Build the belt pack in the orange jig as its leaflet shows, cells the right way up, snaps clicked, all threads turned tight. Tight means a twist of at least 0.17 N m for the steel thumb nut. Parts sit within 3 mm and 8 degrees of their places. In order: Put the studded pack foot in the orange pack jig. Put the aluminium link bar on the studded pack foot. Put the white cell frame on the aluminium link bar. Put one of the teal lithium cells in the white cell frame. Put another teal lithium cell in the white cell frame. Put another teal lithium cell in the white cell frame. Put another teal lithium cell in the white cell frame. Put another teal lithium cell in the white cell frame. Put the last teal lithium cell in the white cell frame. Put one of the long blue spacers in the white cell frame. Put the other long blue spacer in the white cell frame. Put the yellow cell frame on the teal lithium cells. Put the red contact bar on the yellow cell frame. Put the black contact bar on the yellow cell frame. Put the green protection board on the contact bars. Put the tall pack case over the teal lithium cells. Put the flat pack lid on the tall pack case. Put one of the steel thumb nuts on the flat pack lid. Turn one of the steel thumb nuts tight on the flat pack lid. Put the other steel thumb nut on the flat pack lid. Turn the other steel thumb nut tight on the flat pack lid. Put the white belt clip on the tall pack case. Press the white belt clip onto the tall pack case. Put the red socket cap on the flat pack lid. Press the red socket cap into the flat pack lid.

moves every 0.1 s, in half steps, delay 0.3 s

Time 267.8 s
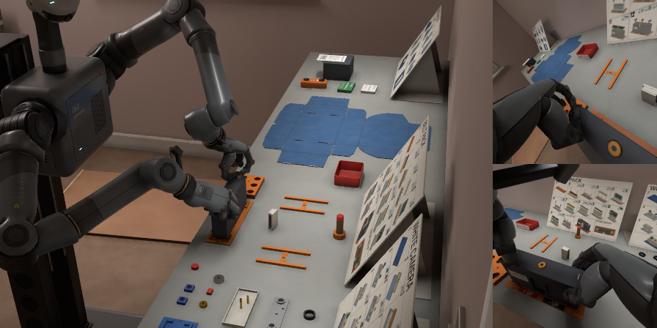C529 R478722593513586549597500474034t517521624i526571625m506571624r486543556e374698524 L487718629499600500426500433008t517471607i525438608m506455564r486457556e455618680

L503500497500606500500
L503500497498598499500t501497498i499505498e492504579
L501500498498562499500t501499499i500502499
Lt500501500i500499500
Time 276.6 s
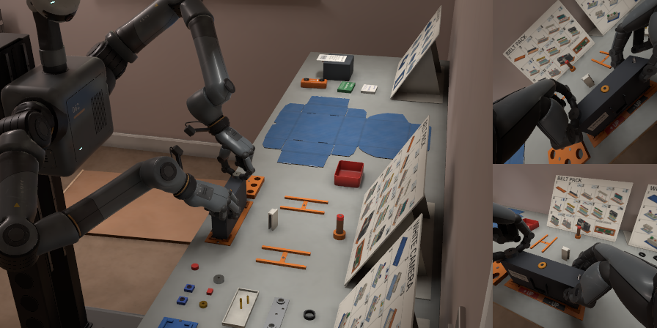C529 R478722593513586549597500474034t517521624i526571624m506571624r486543556e374698524 L488719629500600499410500543009t516471607i525437609m506455563r486457556e452614706

Lt501506500i501494500m500500502r500501502
L500500500502500501500m500501506r500501505
Lt501502500m500502507r500503506
Lm500501507r500502506
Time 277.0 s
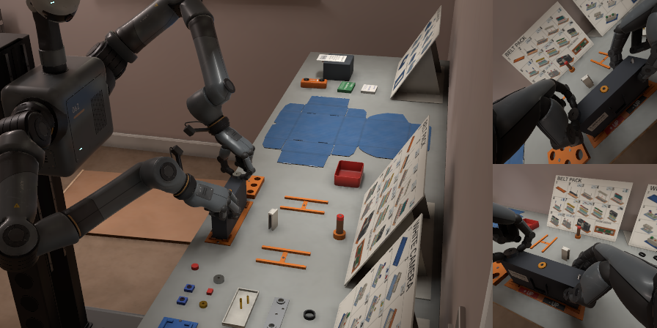C529 R478722593513586549597500474034t517521624i526571624m506571624r486543556e374698524 L488719629500600499410500543013t516475607i526435609m506455563r486457556e452614707

Lm500500506r500501505
Lr500500504
L500498500500492500500
L500498500499458502500
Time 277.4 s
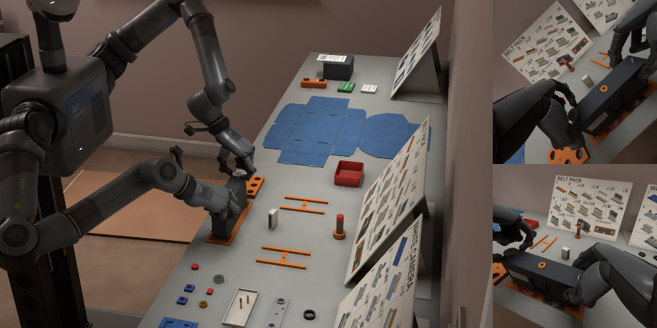C529 R478722593513586549597500474034t517521624i526571624m506571624r486543556e374698524 L488719629499600500410500543018t517478607i526430609m506457571r487460563e452614707

L497500500499418502500e505492434
L496502499500398500500
L497500497503392500500
L497500500502390501500m500500501
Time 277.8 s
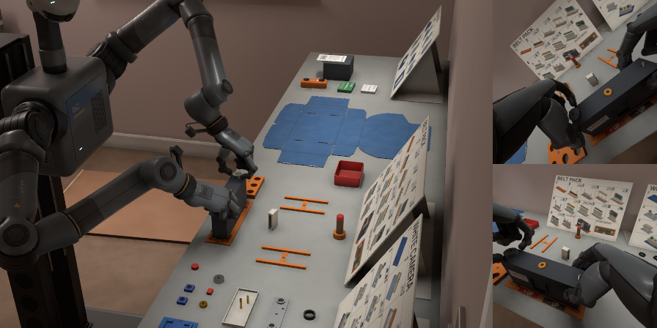C529 R478722593513586549597500474034t517521624i526571624m506571624r486543556e374698524 L488718629499600499403499524018t517478607i526430609m506456574r487460566e452613705

L497500500502390501500e512526422
L496502499502392501500
L495502496502392501500
L497502497500392503500
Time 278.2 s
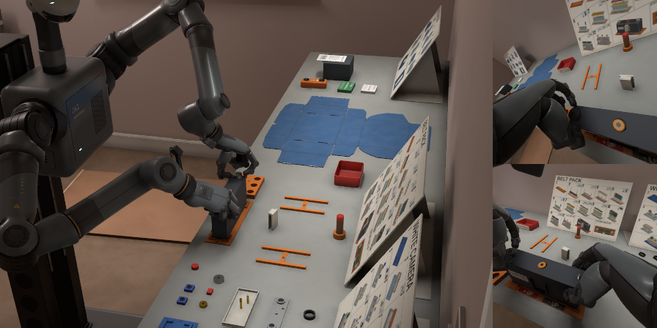C529 R478722593513586549597500474034t517521624i526571624m506571624r486543556e374698524 L487718629499600499415499447018t517478607i526430609m506456575r487460566e454615687

L500500497500392503500e515548469
L500502497500392500500
L499502494500392500500
L501502496499392502500
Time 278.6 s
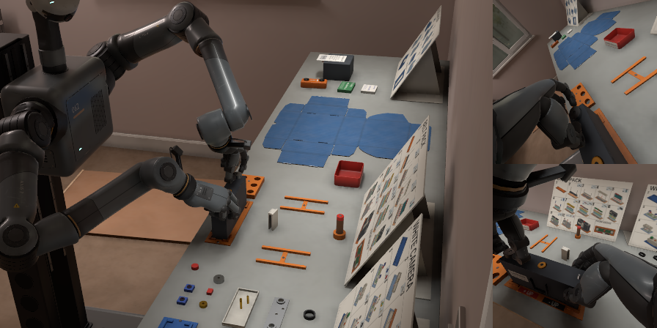C529 R478722592513586549597500474034t517521624i526571624m506571624r486543556e374697524 L486718629499600499470499405018t517478607i526430609m506456575r487460566e457624675

L503500497499394502500
L504500498500394503500e516532531
L504500498500392503500
Rt502532490m500484494 L504502498500392500500
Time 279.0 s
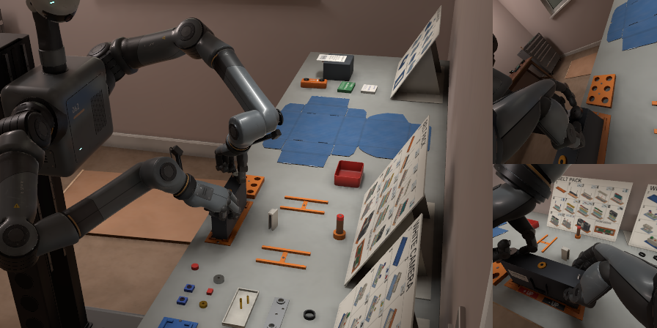C529 R478722593513586549597500474034t517521624i526571624m506571624r486543556e374698524 L486718627500600499557500418018t517478607i526430609m506456575r487460566e461634673

L506502499500392500500
L504500501499392502500e503488578
L504498501497392500500
L504498501498392499500
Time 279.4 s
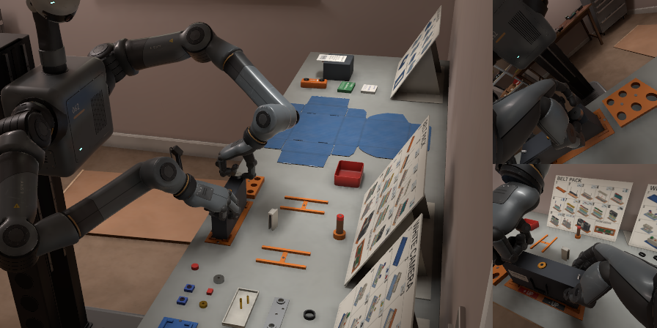C529 R478722593513586549597500474034t517521624i526571624m506571624r486543556e374698524 L487718627500600500599500483018t517478607i526430609m506456575r487460566e465640682

L504500501500392500500
L503500503500392500500
L503500503498400499500
L500498503497436497500
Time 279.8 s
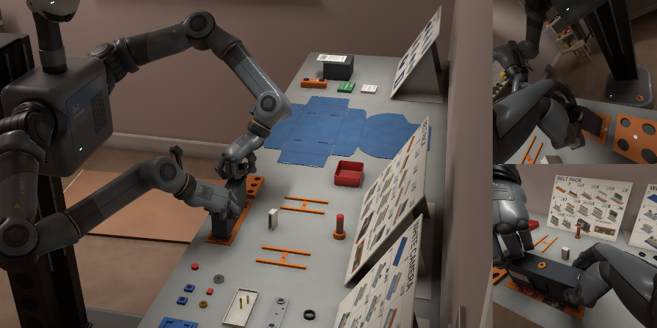C529 R478722593513586549597500474034t517521624i526571624m506571624r486543556e374698524 L488718627499600500581500559018t517478607i526430609m506456575r487460566e464636700

hold
hold
hold
L498500499500500500500
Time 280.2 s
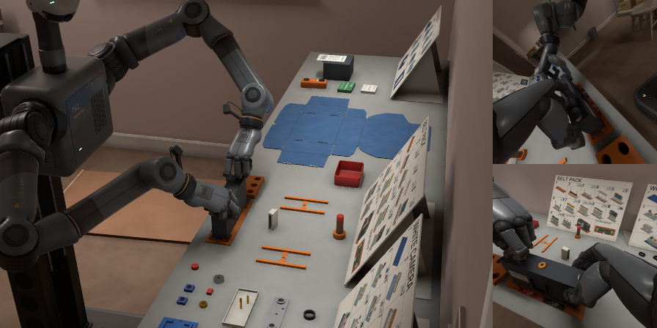C529 R478722593513586549596500474034t517521624i526571624m506571624r486543556e374698524 L488718628499600500535500593018t517478607i526430609m506456575r487460566e459631714

hold
Lt501495500i500505500
L500502500
Lt500496500i499505500
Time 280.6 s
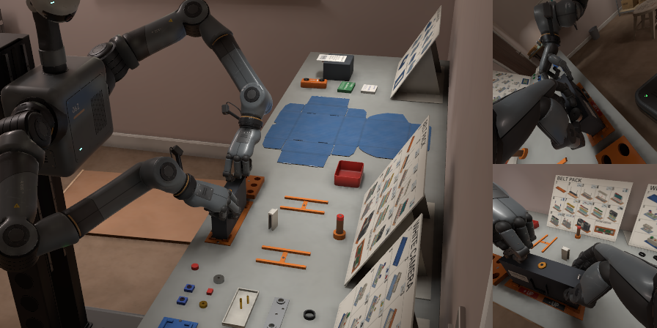C529 R478722593513586549596500474034t517521624i526571624m506571624r486543556e374698524 L488718627500600500534501594018t517478607i526430609m506456575r487460566e459631715

Lt500502500i500505500
Lt500503500i500505500
Li499505500
Lt500499500i500501499m500500499
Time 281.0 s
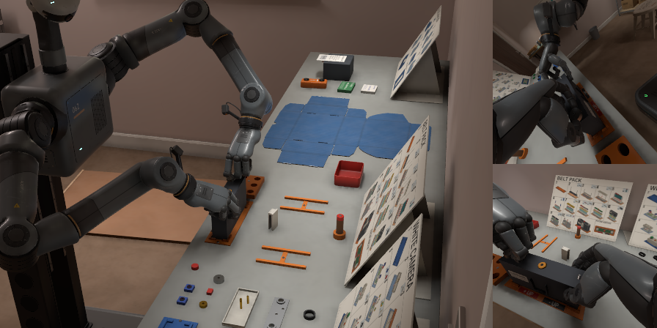C529 R478722593513586549596500474034t517521624i526571624m506571624r486543556e374698524 L488718627500600500534501594012t517474607i526436609m506456575r487460566e459631715

Lt501496499i500503498m500500497r500499498
Lt500496499i500502498r500500497
Lt500496499i500503498m500500497
Li500504498m500500497r500500497
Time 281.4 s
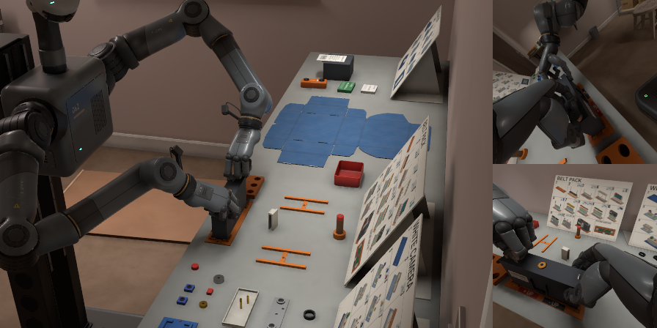C529 R478722593513586549596500474034t517521624i526571624m506571624r486543556e374698524 L488718627500600500534500594012t517476607i525439609m506456575r487460566e459631715

Lm500500497r500500497
Lm500500497r500500497
hold
L501500498500524500500m500500497r500499498e508504481
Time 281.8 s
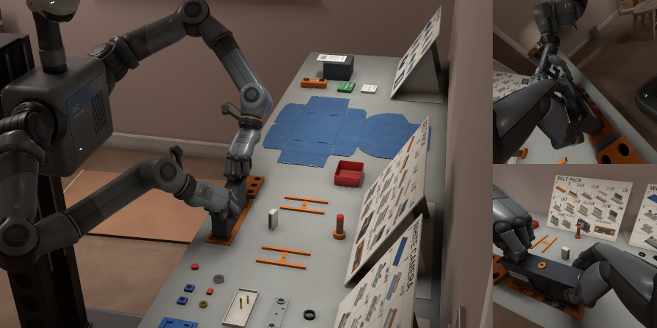C529 R478722593513586549596500474034t517521624i526571624m506571624r486543556e374698524 L488718627500600500534501594010t517473607i525438609m506456571r487460563e459631715

L500502497500568500500
L498502496500598500500
L495502496500608500500m500499499r500499499
L494502498501608498500t500498499i499506498m500499499
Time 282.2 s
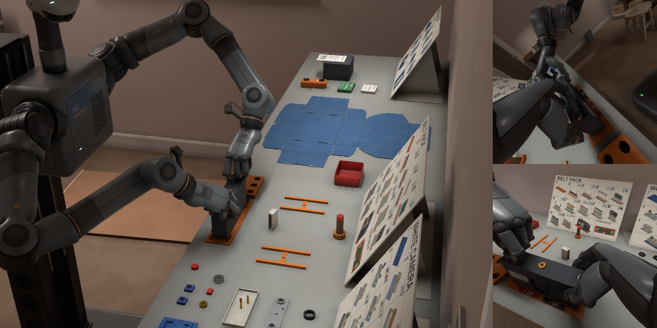C529 R478722593513586549596500474034t517521624i526571624m506571624r486543556e374698524 L488718627500600499546501589009t517473607i525438609m506456567r487459560e459631714

L496502499501608498500t500497499m500499498r500499498e512518404
L496502499501610498500t500496498i499507497
L496502499501610498500t500495498i499508496
L496502499501610498500i499509496m500500499
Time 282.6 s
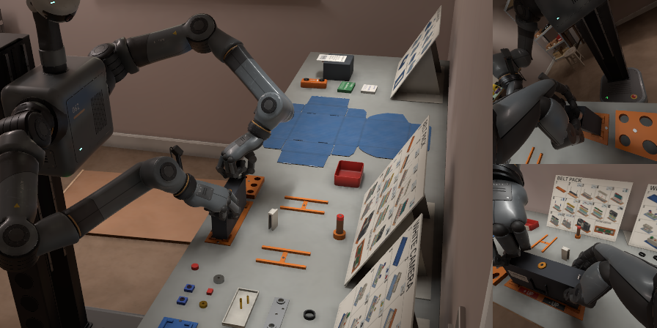C529 R478722593513586549596500474034t517521624i526571624m506571624r486543556e374698524 L487718627500600499592501539010t518473607i525438609m506456566r487458559e465638698

Rt504532490 L497502500501610498500
L497502500503610497500i499508496e481472448
L497502500501610496500
L499502502500608497500
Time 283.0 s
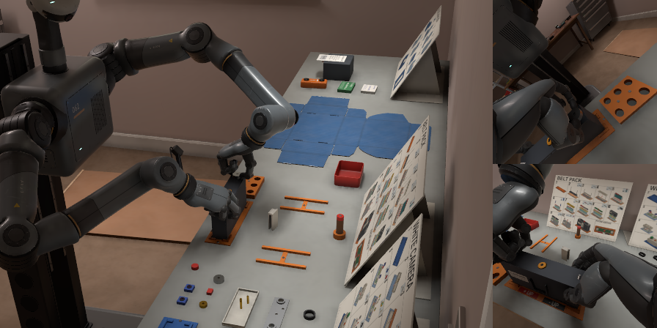C529 R478722593513586549596500474034t517521624i526571624m506571624r486543556e374697524 L486718628499600499588501452010t518473608i525438609m506455564r486458557e464640681

L500502500498610499500
L500502500501610498500e479448501
L501502498500610497500
L501502498498610499500
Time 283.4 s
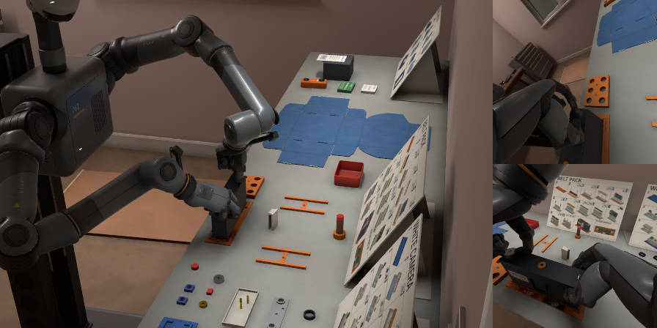C529 R478722593513586549597500474034t517521624i526571624m506571624r486543556e374697524 L486718629499600499527500404010t518472608i525438609m506455564r486458557e461633674

L501502498498612499500e481452539
L503502497498612499500
L503502497498610499500
L503502497498610499500e487470569
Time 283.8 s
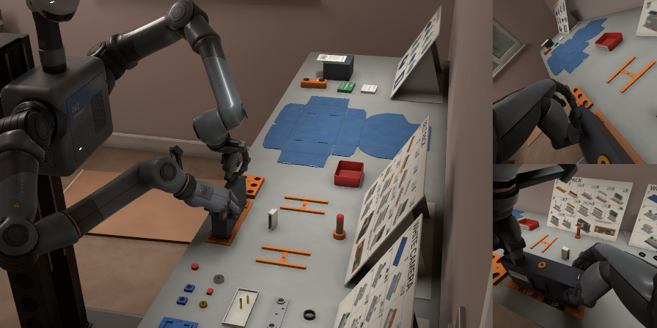C529 R478722593513586549597500474034t517521624i526571624m506571624r486543556e374697524 L487718630499600500450499414009t518472607i525437609m506455564r486458557e457622677

L501502496498610499500
L501502496500610500500
L501502496500608500500e491502586
L501500496498584499500t501498499i500504498
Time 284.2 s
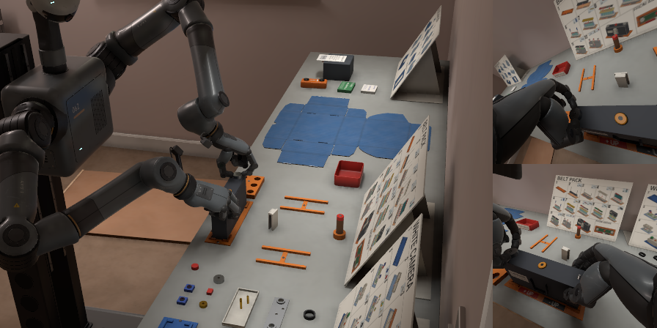C529 R478722593513586549597500474034t517521624i526571624m506571624r486543556e374698524 L488719630500600500403499477009t517472607i525437609m506455564r486458557e454614690

L498500496498540499500t501500500i500501500
Lt500501500i500499500
Lt500502500i500498500
Lt500503500i500497500
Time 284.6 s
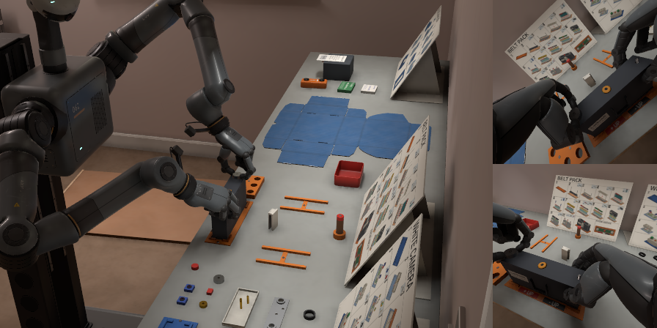C529 R478722593513586549597500474034t517521624i526571624m506571624r486543556e374697524 L488719629500600500409500542009t517472607i525437609m506455564r486458557e452614706

Lt500503501i500497500
Lt500505500i500495500m500501504r500501503
Lt500503500m500500506r500501505
Lt501501500m500500506r500501505
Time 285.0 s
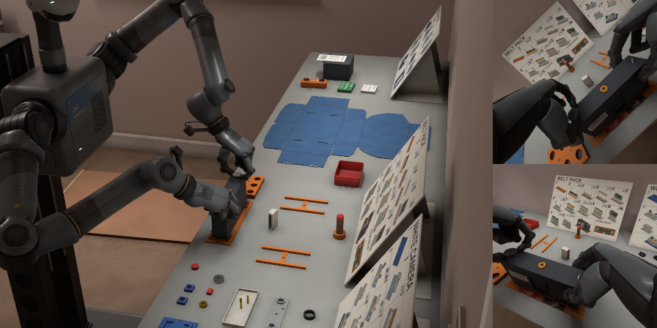C529 R478722593513586549597500474034t517521624i526571624m506571624r486543556e374697524 L488719629500600499410500543013t517475607i526435609m506455564r486458557e452614707

Lm500500506r500501505
Lm500501505r500501505
L500498500
L500498500500478500500m500500502
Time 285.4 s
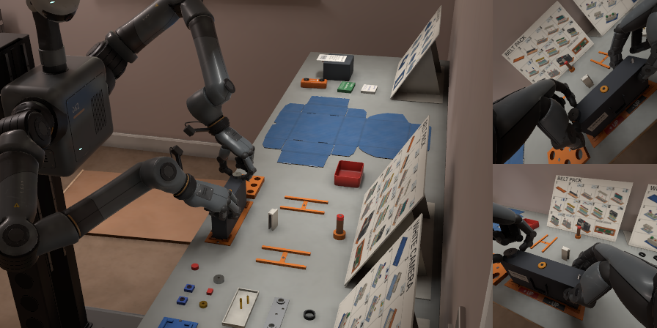C529 R478722593513586549597500474034t517521624i526571624m506571624r486543556e374697524 L488719629500600499410500543018t517478608i526430609m506456570r487459562e452614707

L499500502500436503500
L497500500500406503500e507494423
L497500497502394501500
L496500499503392500500
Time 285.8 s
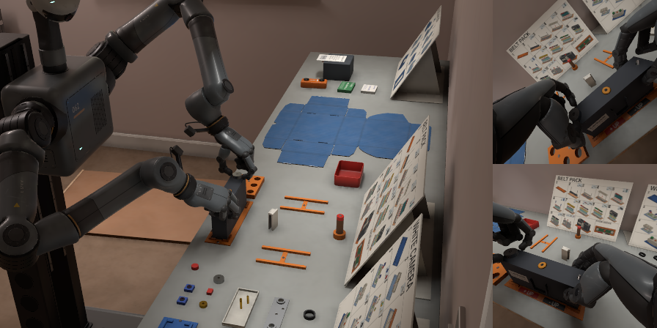C529 R478722593513586549597500474034t517521624i526571624m506571624r486543556e374697524 L488718629499600499405500531018t517478608i526430609m506456574r487460566e452614706

L496502499502390501500
L496502499500390500500
L497500497502392501500e511536436
L497500497502392501500
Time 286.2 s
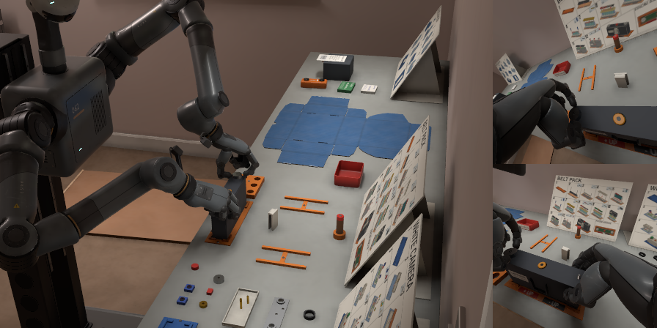C529 R478722593513586549597500474034t517521624i526571624m506571624r486543556e374698524 L487718629499600499410499456018t517478608i526430609m506456574r487460566e454614690

L498502496502392501500
L498502496500392503500
L500502497499392502500
L503500497500394500500e517544498
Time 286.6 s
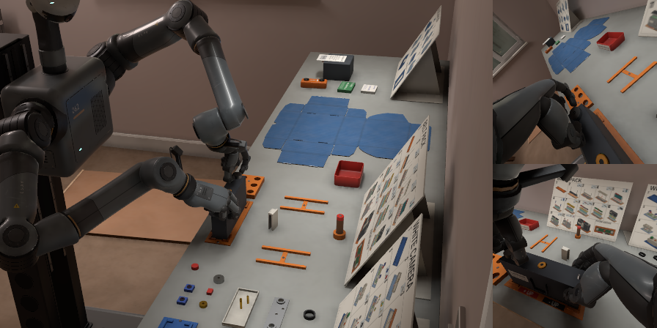C529 R478722593513586549597500474034t517521624i526571624m506571624r486543556e374698524 L486718629500600499470499405018t517478608i526430609m506456574r487460566e457622676

L503500497500394500500
L503502497499392502500
L503502497499392502500
L504500498499392502500e515518551
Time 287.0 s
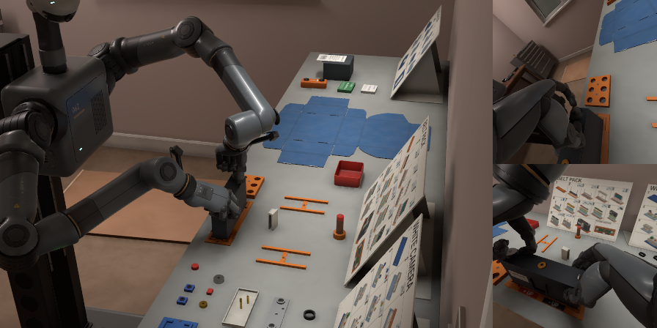C529 R478722593513586549597500474034t517521624i526571624m506571624r486543556e374698524 L486718628500600500548500412018t517478608i526430609m506456574r487460566e461633673

L504500498499392502500
L504500501499392502500
L504500501499392502500e500486585
L504500501500392500500
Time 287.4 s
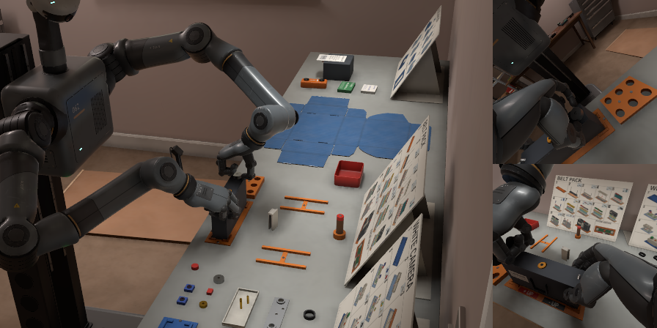C529 R478722593513586549597500474034t517521624i526571624m506571624r486543556e374698524 L487718627500600500596500474018t517478608i526430609m506456574r487460566e464640681

L504500501500392500500
L503500503498392499500
L503498503498392499500
L503498503497416500500e472468560
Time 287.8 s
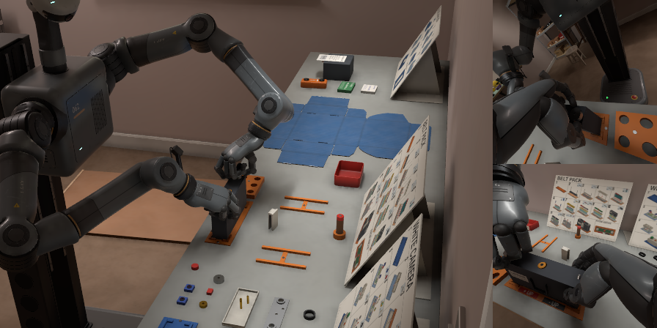C529 R478722593513586549597500474034t517521624i526571624m506571624r486543556e374697524 L487718627499600500591501542018t517478608i526430609m506456574r487460566e465637698

L500498500497460500500
L498500499498490499500
hold
hold
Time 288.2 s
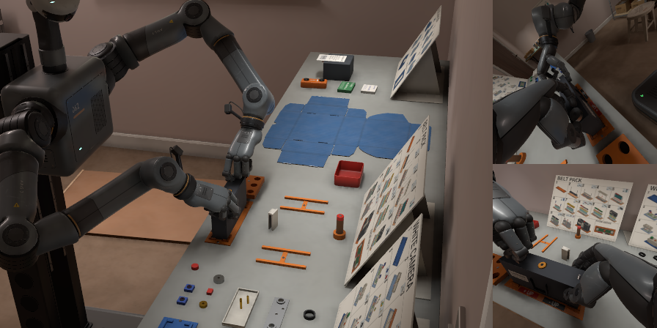C529 R478722593513586549597500474034t517521624i526571624m506571624r486543556e374697524 L488718628499600500535501594018t517478608i526430609m506456574r487460566e460631714

Lt500495500i500505500
L502502501
Li500505500
Lt500502500i500505500
Li499505500
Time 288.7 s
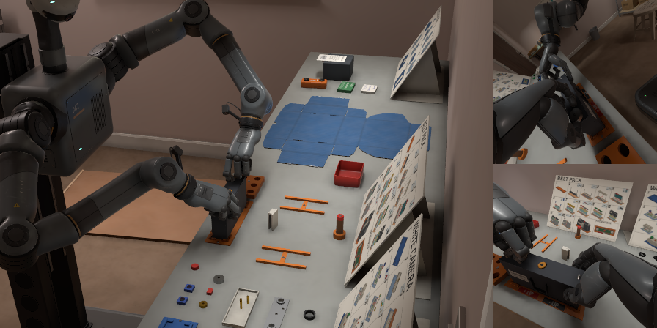C529 R478722593513586549597500474034t517521624i526571624m506571624r486543556e374697524 L488718627499600499534501594018t517477608i526430609m506456574r487460566e459631715

Lt500501499i500501499
Lt500497499i500503498m500500499r500500499
Lt501495498i500503497m500500497r500500497
Lt500498499i500502498
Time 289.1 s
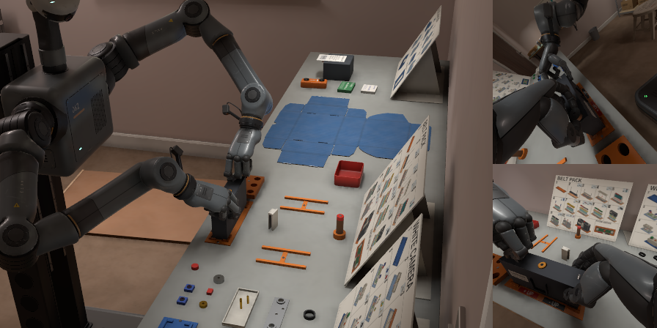C529 R478722593513586549597500474034t517521624i526571624m506571624r486543556e374697524 L488718627499600499534501594012t517475608i525437610m506456574r487460566e459631715

Lt500497500i499504499m500500497r500500497
Lt500498500m500500497r500500497
Lm500500497
Lm500500497r500500497
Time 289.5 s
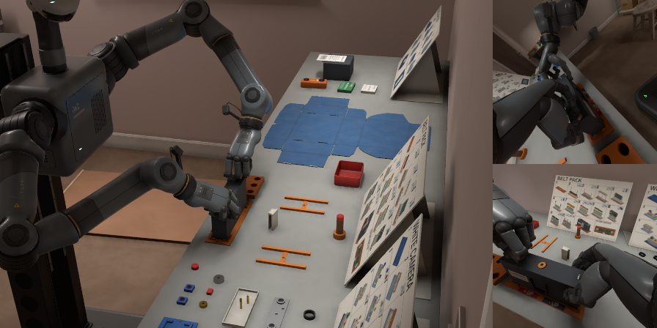C529 R478722593513586549597500474034t517521624i526571624m506571624r486543556e374697524 L488719627499600499535501594010t517473607i525437608m506456572r487460564e459631715

hold
L500502500500524500500m500500498r500499498
L498502499501566498500
L497502497501598498500
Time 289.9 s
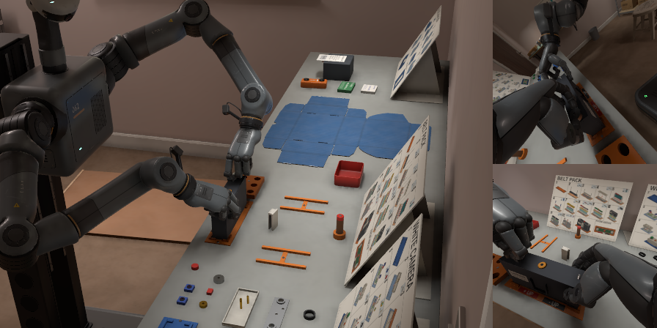C529 R478722593513586549597500474034t517521624i526571624m506571624r486543556e374697524 L488718627499600499535501594010t517473608i525438609m506456568r487460560e459631715

L497502497500608500500t501498499i500505498m500500499r500499499
L496502499500608500500t500497498i499506497m500499498
L496502499501608498500t500496498r500499498e511518405
L496502499501608498500t500495498i499507497m500499498
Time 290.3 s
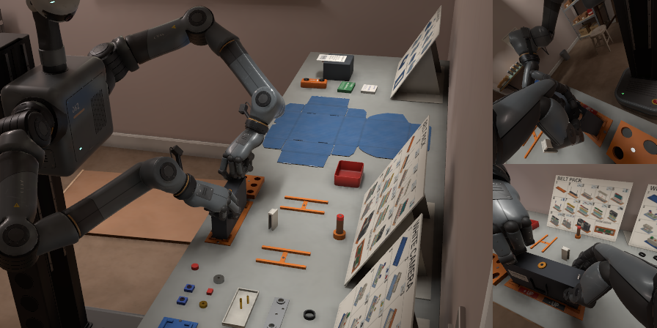C529 R478722593513586549597500474034t517521624i526571624m506571624r486543556e374697524 L488718627500600499577501564010t517473608i525437609m506456567r487459559e463635707

L496502499501608498500i499508496
L496502502501608498500t500494498
L496502502501608498500e487486437
L499502502501610498500
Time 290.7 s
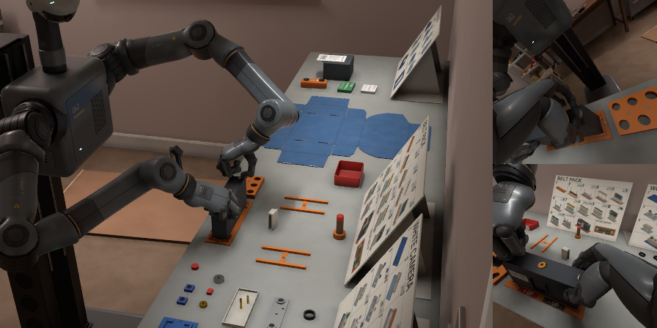C529 R478722593513586549597500474034t517521624i526571624m506571624r486543556e374698524 L487719627499600499599501490010t517472607i525438609m506455564r486458557e465640689

L499502502500610497500
L499502502500608497500e479454478
L499502502500610497500
L502502501500610497500
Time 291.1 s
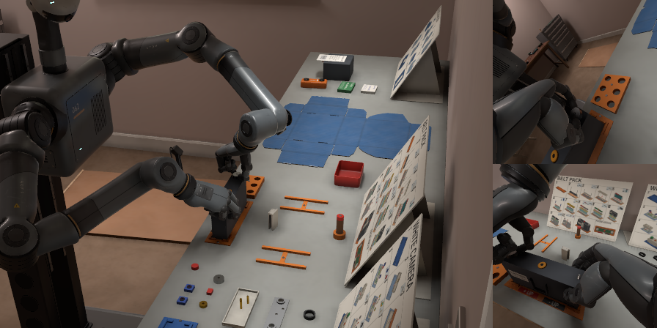C529 R478722593513586549597500474034t517521624i526571624m506571624r486543556e374698524 L486719628499600499562500421010t517472608i525438609m506455564r486458557e463638676

L502502501500610497500
L502502501498610499500
L503502500498610499500e481450539
L501500498498610499500
